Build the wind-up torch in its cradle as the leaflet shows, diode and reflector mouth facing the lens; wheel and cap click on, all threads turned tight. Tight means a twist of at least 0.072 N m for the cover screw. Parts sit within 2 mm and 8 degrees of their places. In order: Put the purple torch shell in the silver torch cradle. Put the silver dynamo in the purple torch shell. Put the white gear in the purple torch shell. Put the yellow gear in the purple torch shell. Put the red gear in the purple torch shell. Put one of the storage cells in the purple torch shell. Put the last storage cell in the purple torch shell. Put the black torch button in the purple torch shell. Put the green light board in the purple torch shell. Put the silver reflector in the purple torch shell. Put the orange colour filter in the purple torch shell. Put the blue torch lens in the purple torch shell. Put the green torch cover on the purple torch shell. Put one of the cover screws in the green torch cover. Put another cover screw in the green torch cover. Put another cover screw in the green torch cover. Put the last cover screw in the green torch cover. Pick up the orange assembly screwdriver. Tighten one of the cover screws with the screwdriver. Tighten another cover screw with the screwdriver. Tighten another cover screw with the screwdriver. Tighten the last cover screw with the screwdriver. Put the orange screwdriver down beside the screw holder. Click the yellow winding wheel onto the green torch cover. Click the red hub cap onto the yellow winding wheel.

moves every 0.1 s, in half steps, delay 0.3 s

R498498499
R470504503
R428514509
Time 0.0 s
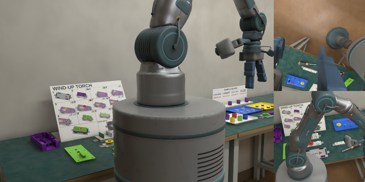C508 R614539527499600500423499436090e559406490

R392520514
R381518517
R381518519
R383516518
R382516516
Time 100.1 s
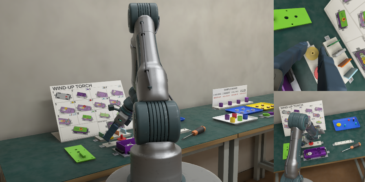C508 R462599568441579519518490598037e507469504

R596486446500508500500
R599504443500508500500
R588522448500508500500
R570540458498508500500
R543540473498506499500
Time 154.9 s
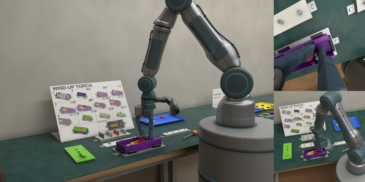C508 R513600556502600500599498487017e547448545

hold
hold
R480480509500514500540
R452464522500530498540
R422462533497540497540
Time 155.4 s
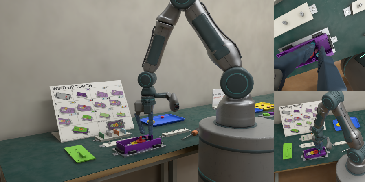C508 R513595556502600500599498487017e551445544

R409472539497544495540
R401482541497546497540
R401486541497546497500
R401490541497544497500
R399494543495544497500
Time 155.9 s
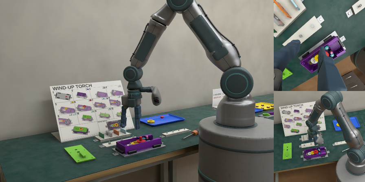C508 R496589562505600498591495459057e548447546

R399500541495544497500
R403506540495544497500
R416514535497538497500
R435520528498530499500
R464514515498518500500
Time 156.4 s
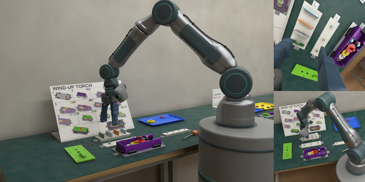C508 R470588572508599492568488427075e534459553

hold
hold
hold
R501516498502498501490
R501534498
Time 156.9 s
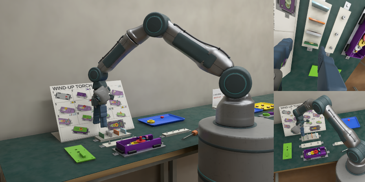C508 R458591577508599488553485416075e525471558

R503542495
R501534498
R504526499
R502520501
R502510501
